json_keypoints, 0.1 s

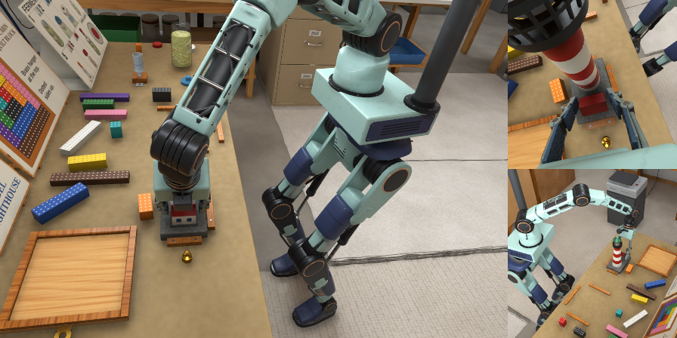R 542 191 60, -8 -44 -89, -98 19 0, 65. Camera 643 755 644, -32 -70 -64, -94 34 9
{"arm": {"points": [551.7, 243.2, 167.1, 583.6, 182.5, 59.8, 500.1, 198.6, 59.6]}}

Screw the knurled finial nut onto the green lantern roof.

{"arm": {"points": [553.7, 252.1, 184.4, 585.9, 192.1, 76.8, 502.4, 208.1, 76.5]}}
